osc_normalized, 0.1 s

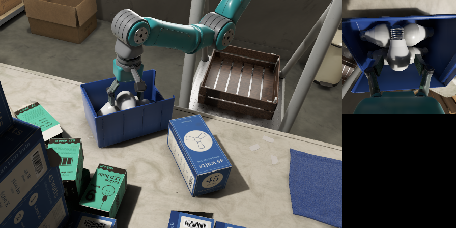R 894 -341 87, 0 -7 -100, 68 -74 5, 76. Camera 1585 -59 713, -73 -15 -67, -27 96 8

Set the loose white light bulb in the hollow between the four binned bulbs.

[0.001, -0.001, 0.098, -0.061, -0.051, 0.007, -1.00]
